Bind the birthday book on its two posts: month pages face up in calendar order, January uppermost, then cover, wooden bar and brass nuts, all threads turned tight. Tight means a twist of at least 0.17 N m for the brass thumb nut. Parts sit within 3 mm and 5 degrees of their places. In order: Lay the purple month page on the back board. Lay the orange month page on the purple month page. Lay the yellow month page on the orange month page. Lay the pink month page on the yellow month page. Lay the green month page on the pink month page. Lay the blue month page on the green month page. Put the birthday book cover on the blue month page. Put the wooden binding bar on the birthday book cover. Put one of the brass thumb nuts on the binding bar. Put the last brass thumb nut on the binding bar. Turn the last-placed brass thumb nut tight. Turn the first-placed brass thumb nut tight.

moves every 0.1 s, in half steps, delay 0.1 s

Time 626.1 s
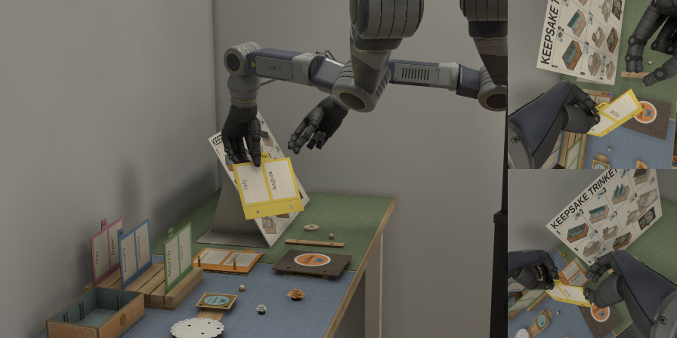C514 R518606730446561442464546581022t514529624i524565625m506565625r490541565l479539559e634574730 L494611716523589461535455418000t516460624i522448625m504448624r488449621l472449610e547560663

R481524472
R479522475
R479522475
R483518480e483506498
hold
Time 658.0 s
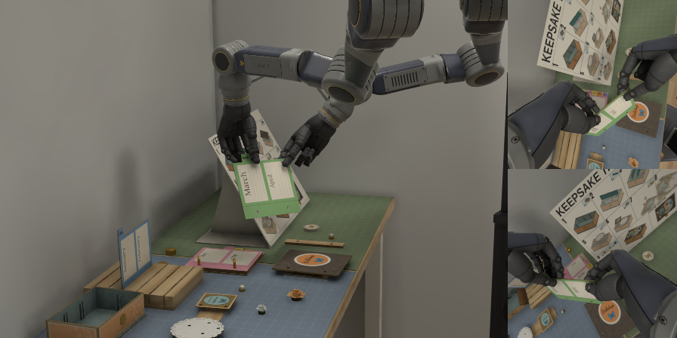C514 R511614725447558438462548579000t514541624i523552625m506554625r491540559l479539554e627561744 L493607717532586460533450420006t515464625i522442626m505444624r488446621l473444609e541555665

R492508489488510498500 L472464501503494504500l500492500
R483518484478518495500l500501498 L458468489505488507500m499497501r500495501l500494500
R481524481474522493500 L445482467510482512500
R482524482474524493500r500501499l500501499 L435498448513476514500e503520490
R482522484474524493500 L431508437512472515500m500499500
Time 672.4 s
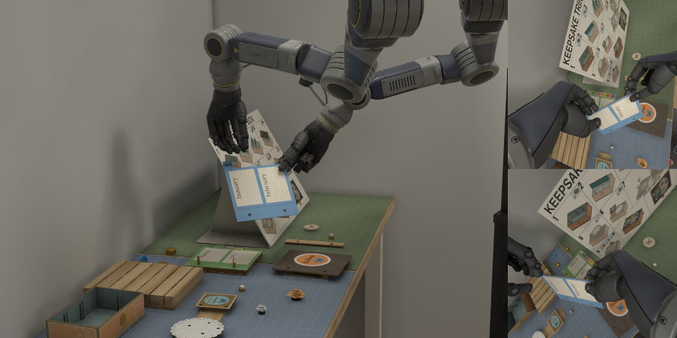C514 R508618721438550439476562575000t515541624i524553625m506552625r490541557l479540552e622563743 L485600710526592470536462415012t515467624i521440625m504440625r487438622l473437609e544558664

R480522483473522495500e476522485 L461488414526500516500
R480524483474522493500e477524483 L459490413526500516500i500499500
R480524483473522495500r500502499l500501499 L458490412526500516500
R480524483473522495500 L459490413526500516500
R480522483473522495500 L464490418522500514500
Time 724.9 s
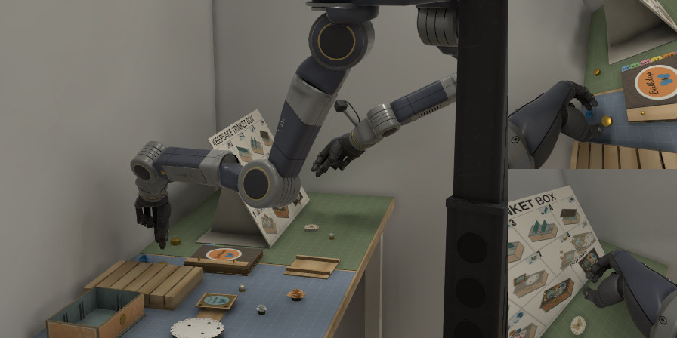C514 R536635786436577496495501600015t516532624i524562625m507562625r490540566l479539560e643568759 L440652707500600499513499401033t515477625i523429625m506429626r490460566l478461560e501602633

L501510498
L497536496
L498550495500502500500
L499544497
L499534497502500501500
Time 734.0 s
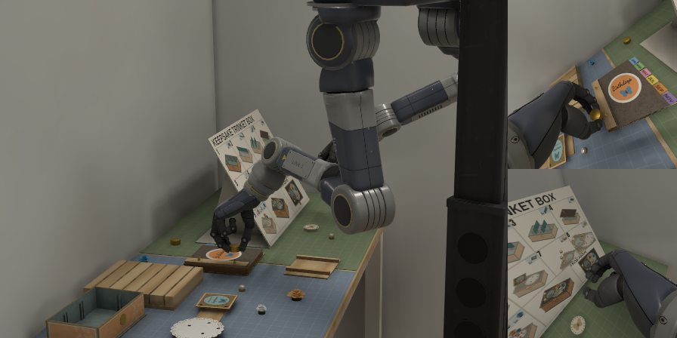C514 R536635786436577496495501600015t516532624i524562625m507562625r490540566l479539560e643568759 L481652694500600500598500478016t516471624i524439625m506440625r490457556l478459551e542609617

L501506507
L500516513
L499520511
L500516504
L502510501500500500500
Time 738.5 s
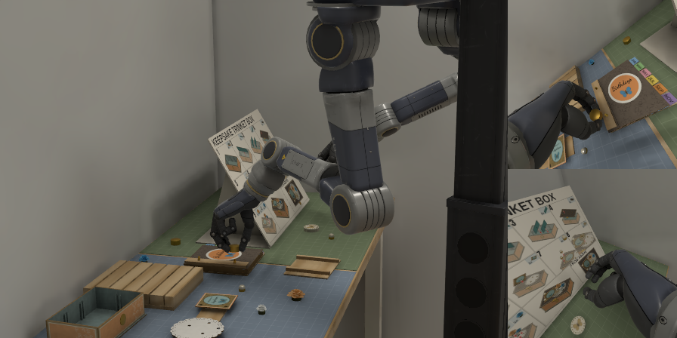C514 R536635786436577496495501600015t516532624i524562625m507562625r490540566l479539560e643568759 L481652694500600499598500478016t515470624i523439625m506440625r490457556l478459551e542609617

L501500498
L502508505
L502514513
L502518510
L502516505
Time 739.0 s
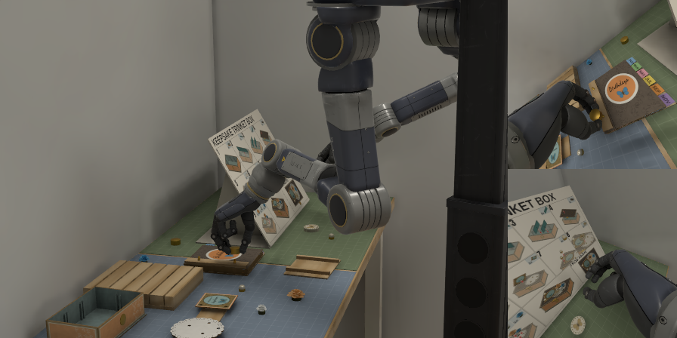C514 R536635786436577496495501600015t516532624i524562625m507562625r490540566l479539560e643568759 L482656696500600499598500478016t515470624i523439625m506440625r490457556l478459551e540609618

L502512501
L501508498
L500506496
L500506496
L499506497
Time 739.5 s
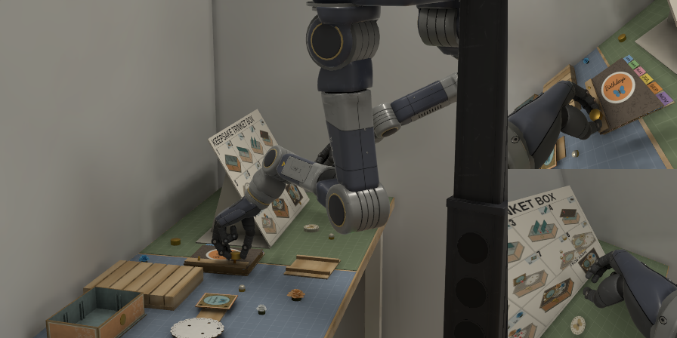C514 R536635786436577496495501600015t516532624i524562625m507562625r490540566l479539560e643568759 L482658696500600499598500478016t515470624i523439625m506440625r490457556l478459551e540609618

L499506497
hold
hold
L499500497
L500492496
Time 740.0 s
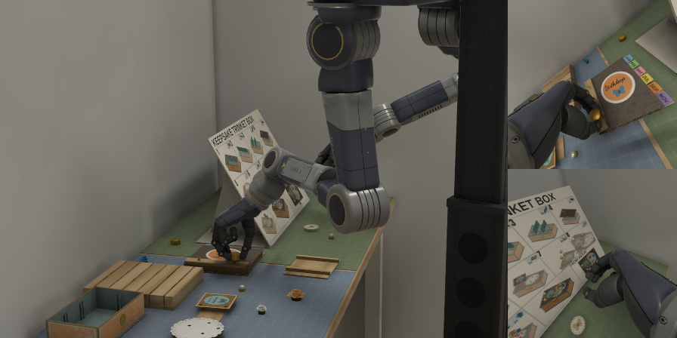C514 R536635786436577496495501600015t516532624i524562625m507562625r490540566l479539560e643569759 L482658696500600499598500478016t515471624i523439625m506440625r490457556l478459551e540609618

L500474487
L499460479
L498472486
L501490494
hold
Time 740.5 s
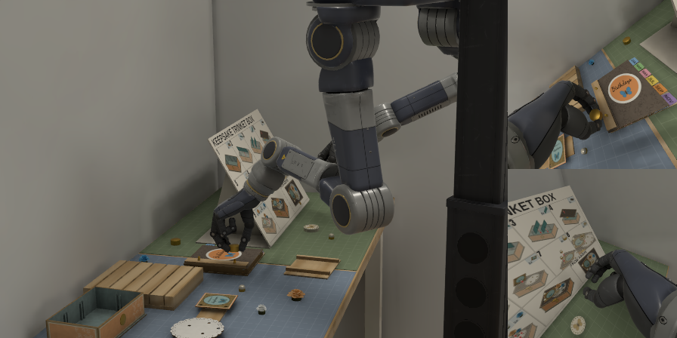C514 R536634785436577496495501600015t516532624i524562625m507562625r490540566l479539560e643568759 L481652694500600499598500478016t515471624i523439625m506440625r490457556l478459551e542609617

hold
hold
hold
L500510504
L498520512
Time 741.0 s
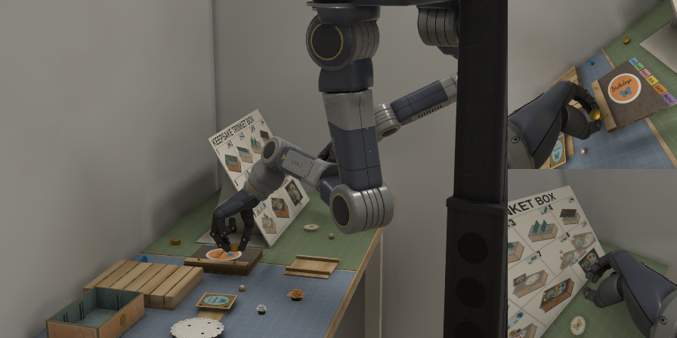C514 R536635786436577496495501600015t516532624i524562625m507562625r490540566l479539560e643568759 L481654695500600499598500478016t515471624i523439625m506440625r490457556l478459551e541609617

L499522511
L500518504
hold
L501502498502500501500
hold
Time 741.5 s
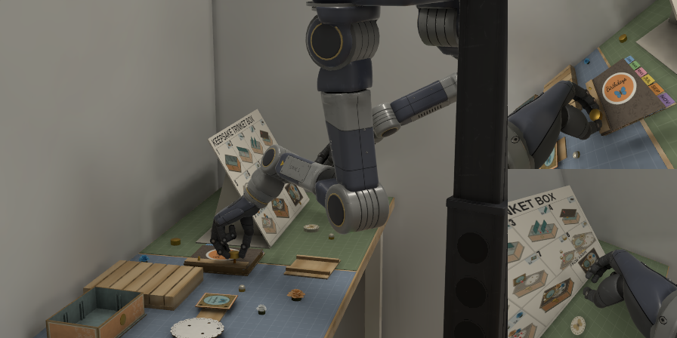C514 R536635786436577496495501600015t516532624i524562625m507562625r490540566l479539560e643568759 L481657696500600500598500478016t515471624i523439625m506440625r490457556l478459551e540609618

hold
L500500496
hold
L500502496
L500502496
L500504496
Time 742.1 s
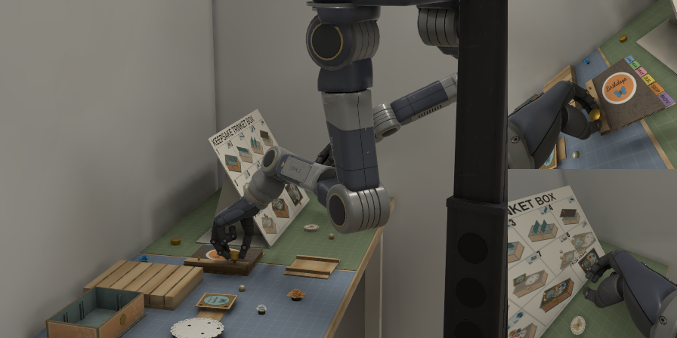C514 R536635786436577496495501600015t516532624i524562625m507562625r490540566l479539560e643568759 L481658696500600500598500478016t515471624i523439625m506440625r490457556l478459551e540609618

L501504498i499511495m500507497
L501504498
L501504498
hold
hold
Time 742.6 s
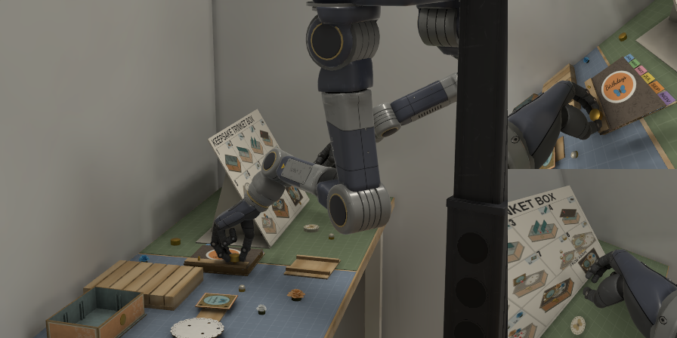C514 R536635786436577496495501600015t516532624i524562625m507562625r490540566l479539560e643568759 L481659696500600500598500478016t515470624i524439624m507440625r490457556l478459551e540609618

L499500497
hold
hold
hold
L501498498500534500500
L501500498500568500500
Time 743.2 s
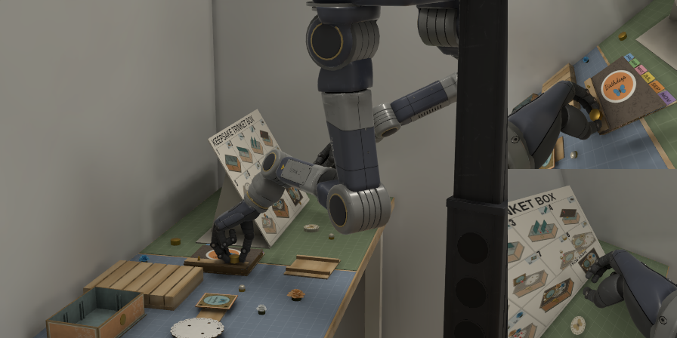C514 R536635786436577496495501600015t516532624i524562625m507562625r490540566l479539560e643568759 L481659696500600499595500468016t515470624i524439624m507440625r490457556l478459551e542609617

L502500496500576500500
L499500497500574500500t503481494
L499500497500574500500
L499500497502574501500
L499500497500576500500
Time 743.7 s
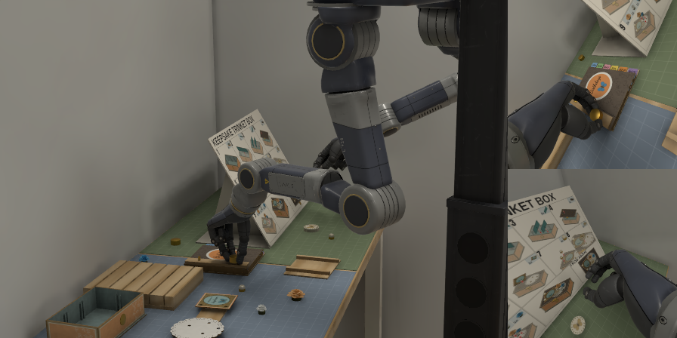C514 R536635786436577496495501600015t516532624i524562625m507562625r490540566l479539560e643568759 L481659696500600499551500414016t517471624i524439624m507440625r490457556l478459551e545608616

L501500498500580500500
L501500498501588498500
L501500498501594498500
L501500498500596500500t500481494
L501500498500596500500
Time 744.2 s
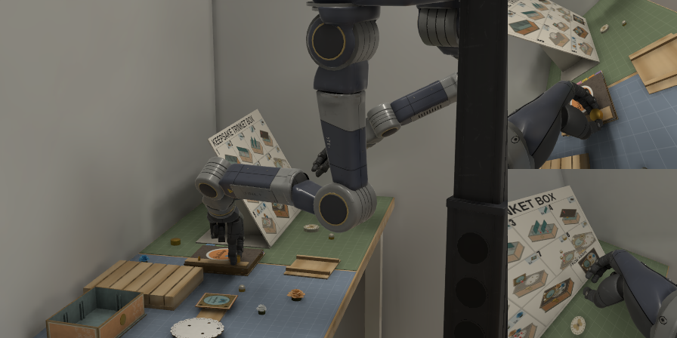C514 R536635786436577496495501600015t516532624i524562625m507562625r490540566l479539560e643568759 L481659696500600500470500405016t517470624i524438624m507440625r490457556l478459551e531610627

L501500498500596500500
L501500498500596500500
L501500498500596500500
L501500498500596500500
L502500496499594502500
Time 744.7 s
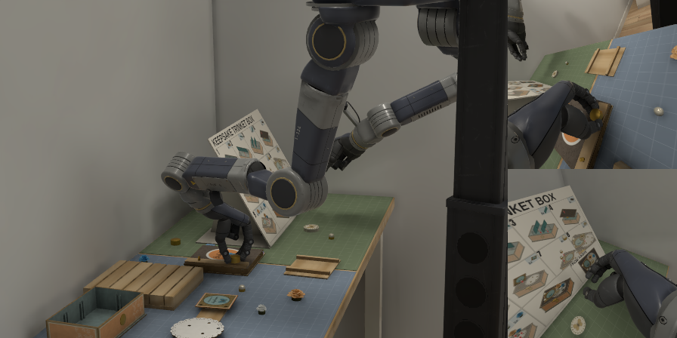C514 R536635786436577496495501600015t516532624i524562625m507562625r490540566l479539560e643568759 L481660697500600501406501465016t517470624i524438624m507441625r490457556l478459551e510605640

L500500496497572501500
L499498497498536499500
hold
hold
Lt499486496i499509497m499505498
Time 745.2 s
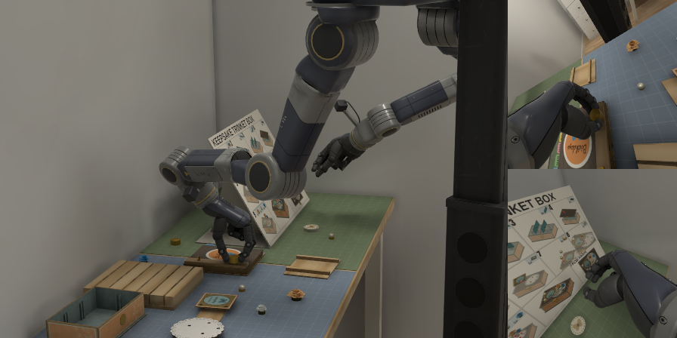C514 R536635786436577496495501600015t516532624i524562625m507562625r490540566l479539560e643568759 L481659697501600500400501498016t516470624i524439624m507440625r490457556l478459551e504601645

Lt500495499i500503499m500502499
L501496498t500501500i500499500m500499500
L501496498500498500500t500502500i500498500m500498500
L501492498500488500500t500503500i499497500m500497500
L499488497502478501500t500504500i500496500m500496500
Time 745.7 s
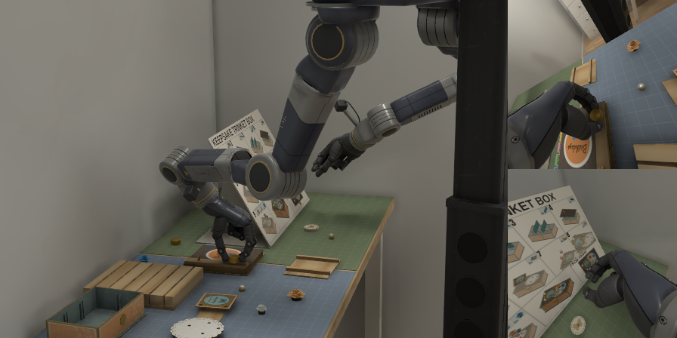C514 R536635786436577496495501600015t516532624i524562625m507562625r490540566l479539560e643568759 L481659697500600499400500494022t516474625i524436625m506438625r490457556l478459551e505601644

L500484496502478501500t500506500i500492501m500491500r500502504l500501504
L502484496500482500500t499504500i500494501r500501503l500501503
L501482498500484500500t499502500i500497500r500502506l501502505
L501482498500484500500t499500500r500501504l500500503
L501480498500482500500r500500504l500500503
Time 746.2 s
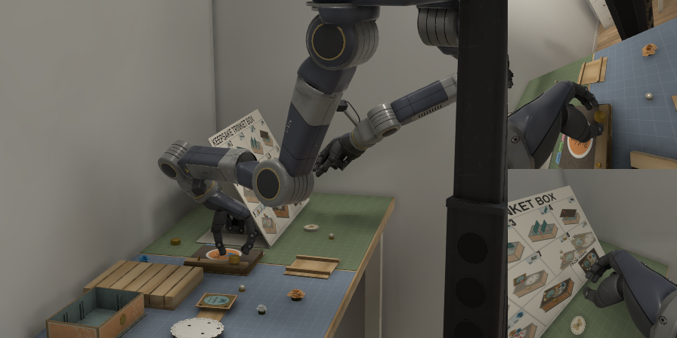C514 R536635786436577496495501600015t516532624i524562625m507562625r490540566l479539560e643568759 L481654697500600500403500476035t515478625i524429625m506429625r490459562l478460556e508603641

L501478498500480500500r500500502
L502476496500478500500r500500502l501500502
L500472496500476500500r500500502
L501472498500472500500r500500502
L502474501500470500500r500501501l500501501
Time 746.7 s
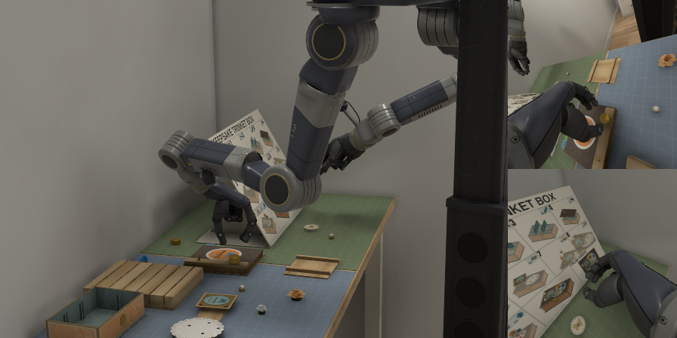C514 R536635786436577496495501600015t516532624i524562625m507562625r490540566l479539560e643568759 L481647697500600500412500452035t515478625i524429625m506429625r490459566l479460559e512605639

L502480505502468501500
L502486510504466502500
L502492514504464502500
L499498520504464502500
L490502528503464504500
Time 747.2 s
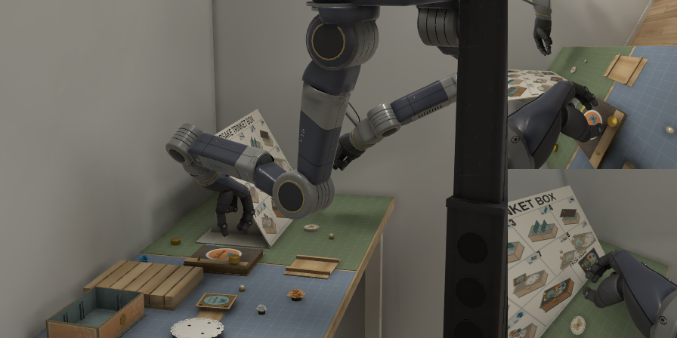C514 R536635786436577496495501600015t516532624i524562625m507562625r490540566l479539560e643568759 L481644700498600502431500428035t515478625i524429625m506429625r490460566l478461559e518607636

L480502539504464505500
L466500548505464503500
L455500556505464503500
L451500560504464505500
L451500560504464505500
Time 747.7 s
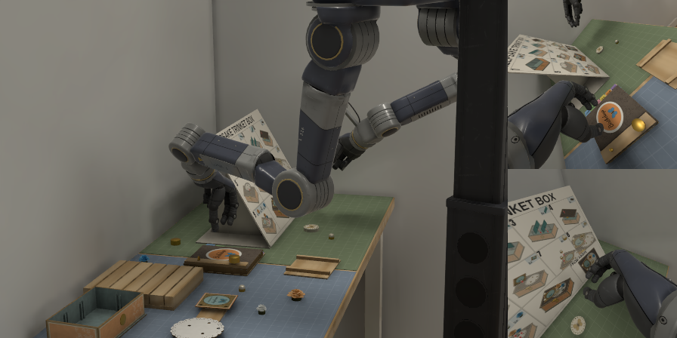C514 R536635786436577496495501600015t516532624i524562625m507562625r490540566l479539560e643568759 L471645715494600504460501409035t515478625i524429625m506429625r490460566l478461559e516606640

L451500560504464505500
L451500560504464505500
L450498562507464504500
L450500562507464504500
L449500559504464505500
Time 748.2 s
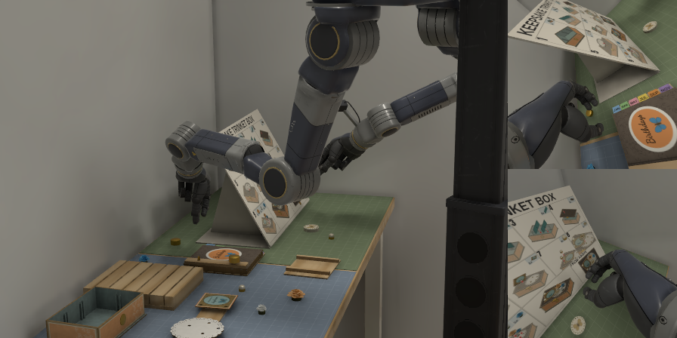C514 R536635786436577496495501600015t516532624i524562625m507562625r490540566l479539560e643568759 L457645733490599505493505400035t515478625i524429625m506429625r490460566l478461559e510602648

L449500559504464505500
L452502558504466505500
L456510554504468505500
L468528540503476504500
L480542521501486503500
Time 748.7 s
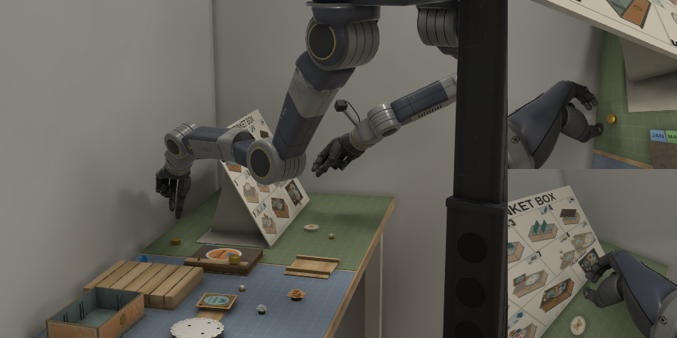C514 R536635786436577496495501600015t516532624i524562625m507562625r490540566l479539560e643568759 L445648748486599505523508403035t515478625i524429625m506429625r490460566l478461559e504595660

L492530507501494503500
hold
hold
hold
L503526495t500498500i500499500
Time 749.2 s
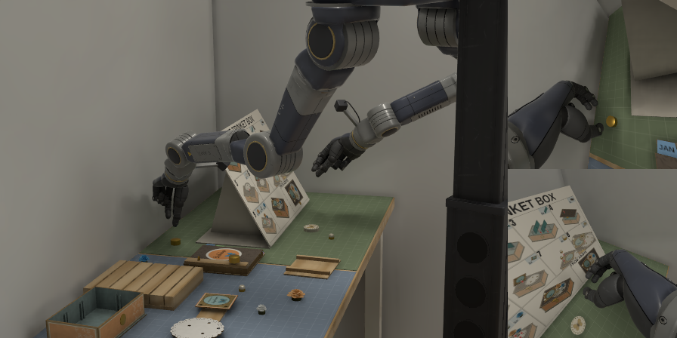C514 R536635785436577496495501600015t516532624i524562625m507562625r490540566l479539560e643568759 L443652749485599505526508404035t515478625i524429625m506429625r490460566l478461559e503593661

L505552491t500499500i499500500
L505552491
L503536495i500501500
L502526496
L502522496
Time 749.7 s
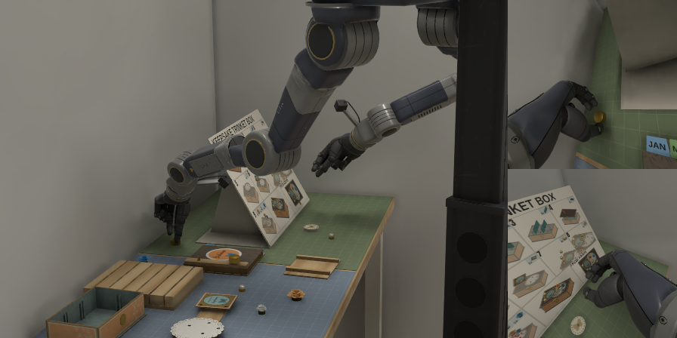C514 R536635786436577496495501600015t516532624i524562625m507562625r490540566l479539560e643568759 L444664748485599504525508404033t515477625i524429625m506429625r490460566l478461559e502592663

hold
hold
L500504496
hold
hold
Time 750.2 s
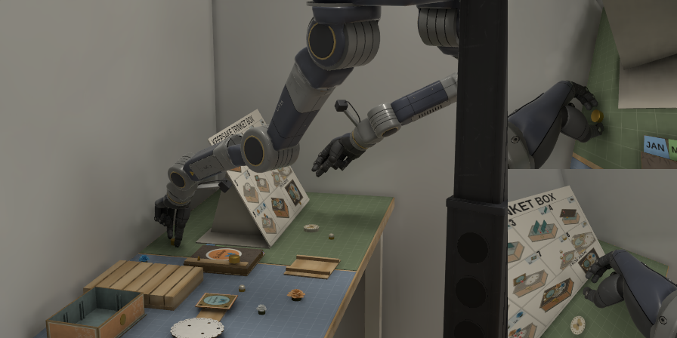C514 R536635786436577496495501600015t516532624i524562625m507562625r490540566l479539560e643568759 L444665748485599505526508404034t516478625i524429625m506429625r490460566l478461559e502591663

L503506495
L503508495
hold
Lt499499499
hold
L501508494
Lt499498500
Lt499497500i500503500m500504500
L503502495t500497501i500504500m500505500
L503500495m500505500
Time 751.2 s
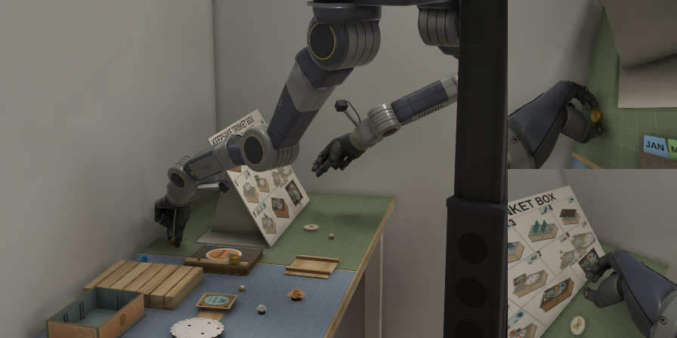C514 R536635786436577496495501600015t516532624i524562625m507562625r490540566l479539560e643569759 L444665748485599504526508404030t515477624i524432625m506432625r490460566l478461559e502591663

Lt500496500i500504500m500505500
L500500496t500495500i500504500m500505500
Lt500494500i500504500m500505500
L502500496t500495500i500504500m500505500
Lt500494500i500504500m500502500
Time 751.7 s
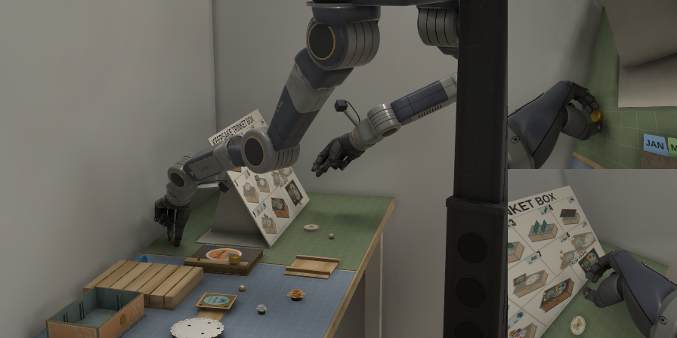C514 R536635786436577496495501600015t516532624i524562625m507562625r490540566l479539560e643568759 L444665748485599504525508404021t515474625i524437625m506439626r490460566l478461559e502592663

L502498496t500499499i500502500m500500499
L502490496t500491497i499502499m500504498
L501476498t501483495i499505498m499508497r500500497l501499498
L501462498t501484496i499506498
L503452495500498500500r500500497l501499497
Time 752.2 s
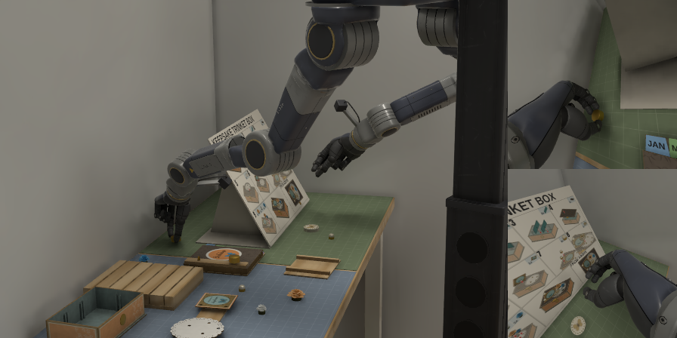C514 R536635786436577496495501600015t516532624i524562625m507562625r490540566l479539560e643568759 L444660748485599504526508404016t515469624i524437625m506441625r490460563l479460557e503593661

L507438486500494500500t502488497i498509497m500505498r500500497
L516432474500488500500l500500498
L532454451500478500500t502486496i498510497m500506498r500500497l500500498
L545478431500468500500t502484495i498511496m500506497l500500498
L551494420500464500500t502482494i498512496m500507496r500499497l500499498
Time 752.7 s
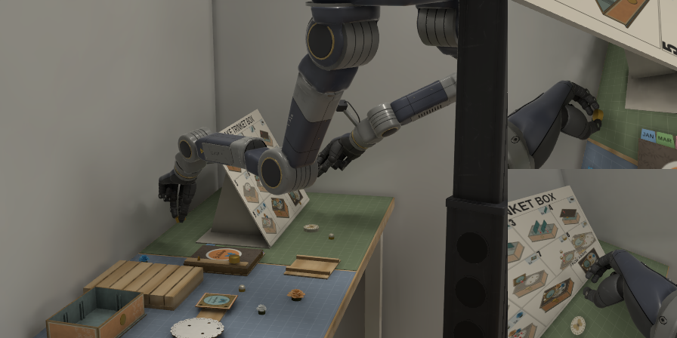C514 R536635786436577496495501600015t516532624i524562625m507562625r490540566l479539560e643568759 L451648738484599502541508409015t515470624i524437625m506442625r490460560l479460554e514603650

L551498420500464500500l500499498
L550500422500464500500m500507497r500499498l500499498
L550502422500464500500r500499498l500499498
L550502422500464500500
L550502422498464499500
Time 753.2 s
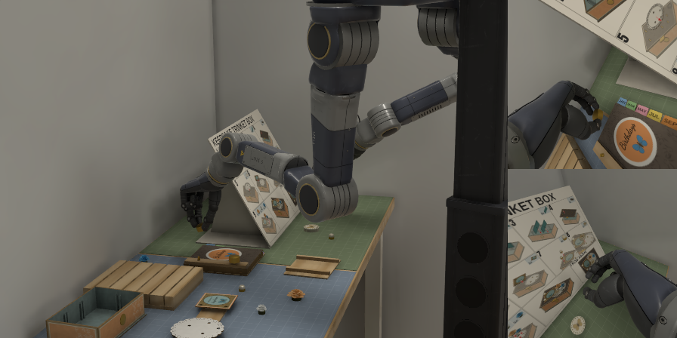C514 R536635786436577496495501600015t516532624i524562625m507562625r490540566l479539560e643568759 L464648717484599497569509429015t515469624i524437625m506441625r490459556l478458551e530610632

L549502424498464499500t503483495r499498499
L542502427500462500500
L522502444500462500500
L496502464498464499500
L468502488498466499500
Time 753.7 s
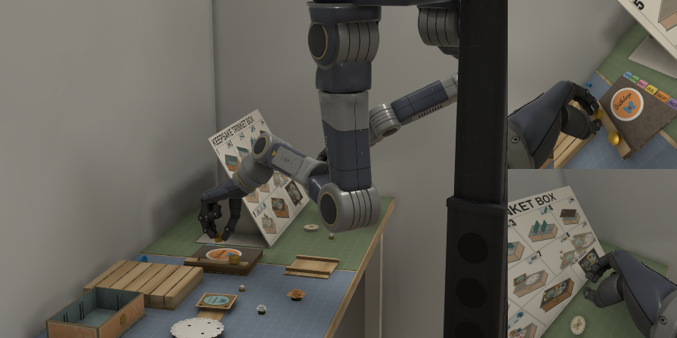C514 R536634785436577496495501600015t516532624i524562625m507562625r490540566l479539560e643568759 L472648700486599492590509457015t515469624i524437625m506442625r490457556l478458551e536610622

L448506504498468499500
L450516510500474500500t502488497i498509497m500504498
L462528507500480500500i498510497
L478532502t502488497i499509497
L491528500500496500500t502486496i499510497
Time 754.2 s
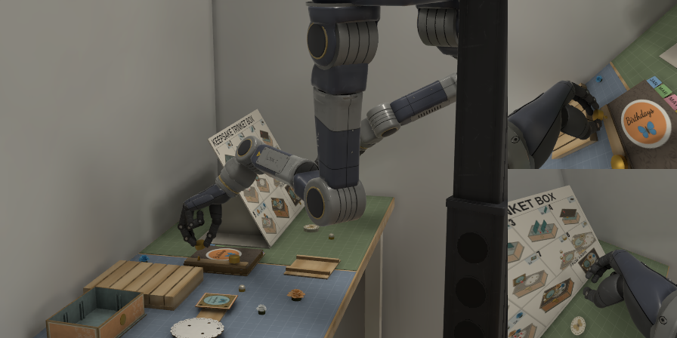C514 R535635786436577496495501600015t516532624i524562625m507562625r490540566l479539560e643568759 L461654702489599489597508477016t515470624i524437625m506442625r490457556l478458551e531610632

L499516497t502488496i498509497
Li498509497
L501500498t502488497
Lm500503499
L501500498499500502500
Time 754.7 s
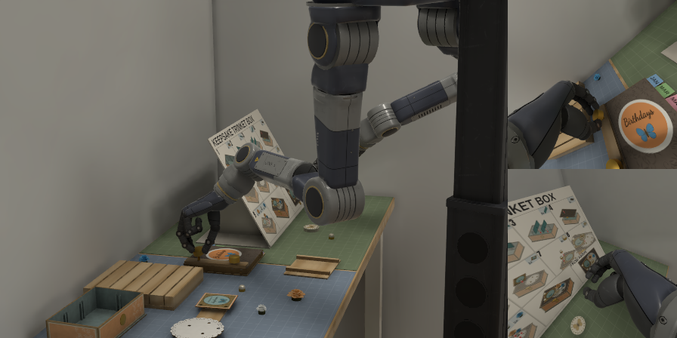C514 R536635786436577496495501600015t516532624i524562625m507562625r490540566l479539560e643568759 L461656702489599489597508478016t515470624i524437625m506442625r490457556l478458551e530609632

L503500499493500510500
L506500501484500517500
L508500502480500521500
L507500504480500521500
L505502503480500521500
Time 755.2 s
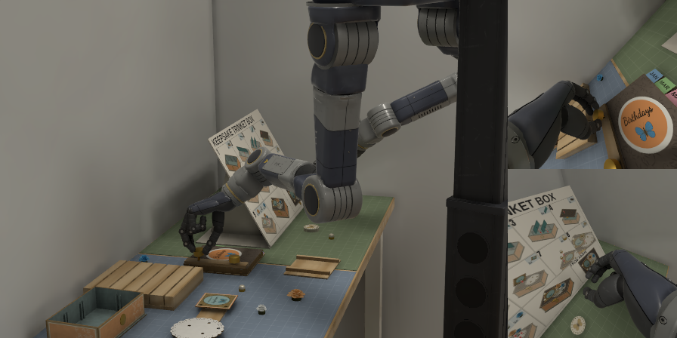C514 R536635786436577496495501600015t516532624i524562625m507562625r490540566l479539560e643568759 L462656702475593475595520476016t515470624i524437625m506442625r490457556l478458551e529609635

L504502500481500519500
L504500500
L503500499496500503500
hold
hold
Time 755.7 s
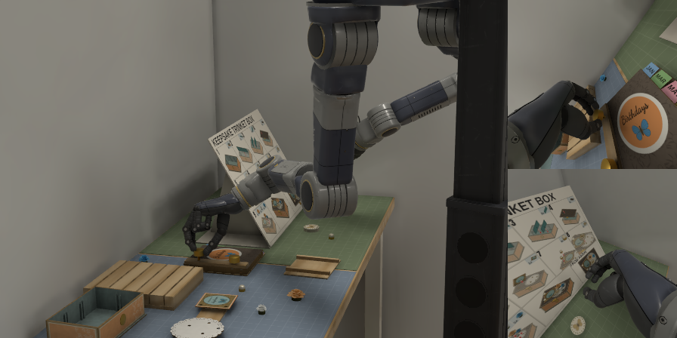C514 R536635786436577496495501600015t516532624i524562625m507562625r490540566l479539560e643568759 L462656703466588466593526474016t515470624i524437625m506442625r490457556l478458551e529609638

L500500496
L500502496
hold
L501502498
L500502496
L500502496
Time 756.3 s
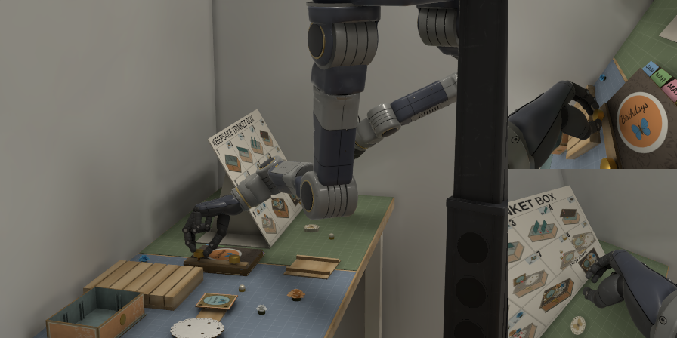C514 R536635786436577496495501600015t516532624i524562625m507562625r490540566l479539560e643568759 L462657702466588466593526474016t515470624i524437625m506442625r490457556l478458551e529609637

hold
L501502498
L501504498
L501504498
hold
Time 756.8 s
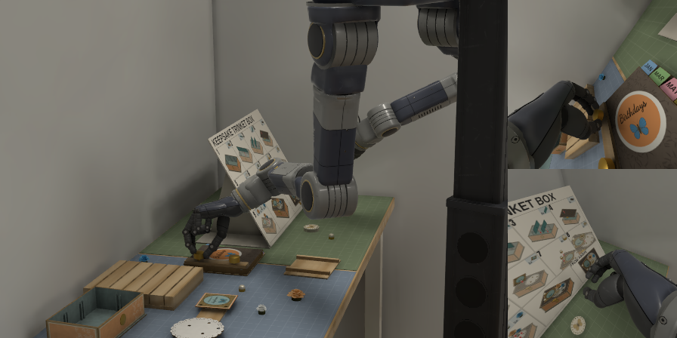C514 R536635786436577496495501600015t516532624i524562625m507562625r490540566l479539560e643568759 L462658702466588466593526474016t515470624i524437625m506442625r490457556l478458551e529609637

hold
Li498510497
hold
Lt501491498i499508498m500502499
Lt500497499i500503499m500501499
Lt500501500i500499500m500499500
Lt500502500i500498500m500498500
Lt500503500i500497500m500496500
Lt500504500i500496500m500495500
Lt500505500i500495500m500491500r500502504l501502503
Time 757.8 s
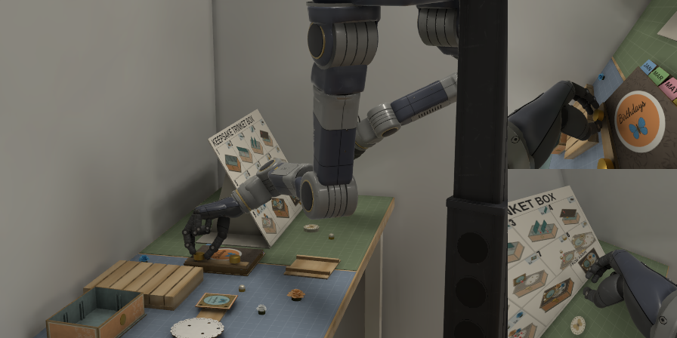C514 R536635786436577496495501600015t516532624i524562625m507562625r490540566l479539560e643568759 L462658702466588467593526474022t515473624i524434625m506438625r490457556l478458551e529609637

Lt500503500m500492500l500501503
Lr500502507l501502505
Lr500500504l500501503
Lr500500502
L501498498r500500502l500500502
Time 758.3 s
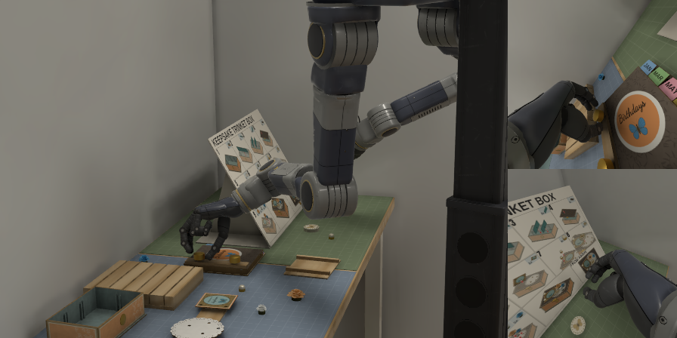C514 R536635786436577496495501600015t516532624i524562625m507562625r490540566l479539560e643568759 L462658702466588467593526474032t515477624i524430625m506430625r490459562l478460556e529609637

L501498498503500499500
L497498496510492494500i499500500r500500502
L496498495517482489500r500500502l501500501
L496496495521478486500l501500501
L494498495521480486500
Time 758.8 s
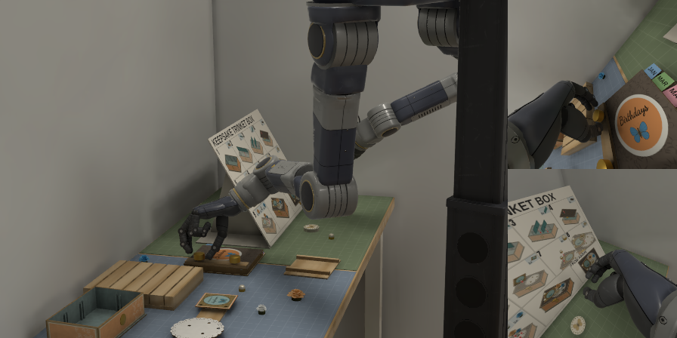C514 R536635786436577496495501600015t516532624i524562625m507562625r490540566l479539560e643568759 L462658702476593473597521487033t515477624i523430625m506430625r490459565l479461559e528609638

L495498493521480486500l500500501
L497500494521478486500
L497500494523478487500
L497500494524480485500
L497502494522480484500
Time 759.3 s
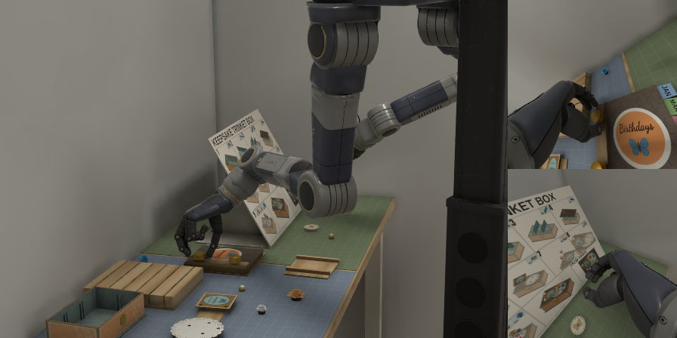C514 R536635786436577496495501600015t516532624i524562625m507562625r490540566l479539560e643568759 L461658702491599489599510508033t515477624i523430625m506430625r490459566l478461559e528609638

L496502495518480487500
L497500496511488492500
hold
hold
L504500497500504500500t500496500i500504500m500503500
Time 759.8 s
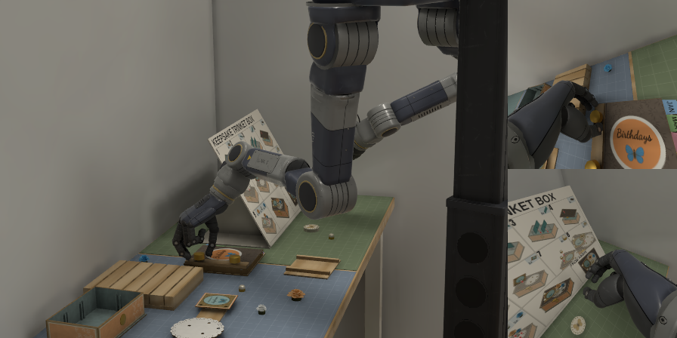C514 R536635786436577496495501600015t516532624i524562625m507562625r490540566l479539560e643568759 L461659702500600500598500519033t515477624i523430625m506430625r490459566l478461559e528608639

L506502497500514500500t500495500i500505500m500504500
L504504497500550500500t500495500i500505500m500504500
L502504496500586500500t500496500i500504500m500504500
L502500496500592500500t500501500i500501500m500499500
L500500496503582499500t501491498i500505499m500504499r500500499l501500499
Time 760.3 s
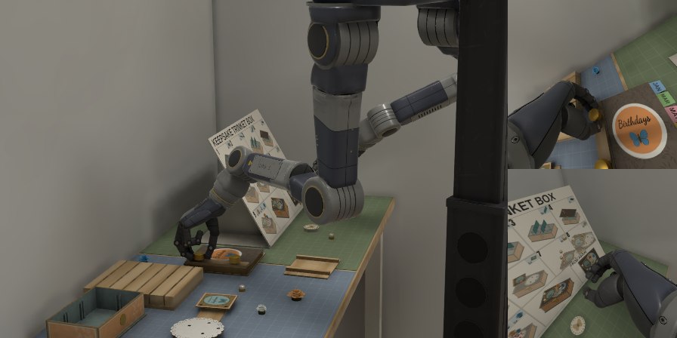C514 R536635785436577496495501600015t516532624i524562625m507562625r490540566l479539560e643568759 L462659702500600499594499467022t515471624i523435626m506435625r490459566l478461559e532610629

L500500496503576499500t502480494i499511497m500509497r500500497l501500497
L500500496500576500500t503473490i498514495m499513495
L499500497500576500500t502477491m499510495r500500497l501500497
L499498497502576501500t500483494i498511497m500509497r500500497
L499498497502580501500l500500498
